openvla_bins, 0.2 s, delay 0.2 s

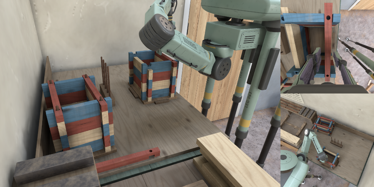R 124 -229 1052, -2 88 47, 93 -15 33, 38. Base. Camera 1340, 1 -88 -47

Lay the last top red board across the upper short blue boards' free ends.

118 145 96 129 106 115 81 128 128 128
